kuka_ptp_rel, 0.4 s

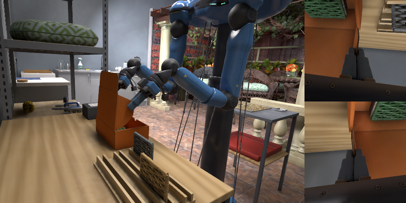R joints -8 0 122 6 -76 -8, 556 -128 175, 69 19 -69, -29 96 -2, 6. L joints -15 -2 124 -5 -76 5, 541 113 176, 72 -10 -69, 15 99 2, 6. Torso joints 693. Base. Camera 837 770 346, -50 -84 -20, -86 50 5

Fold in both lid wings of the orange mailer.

R: PTP_REL {A1 -9.54, A2 -6.47, A3 0.30, A4 -18.40, A5 12.59, A6 22.43}
R: GRIP(3.4)
L: PTP_REL {A1 -10.78, A2 -4.16, A3 -2.15, A4 -20.72, A5 7.57, A6 25.12}
L: GRIP(3.5)
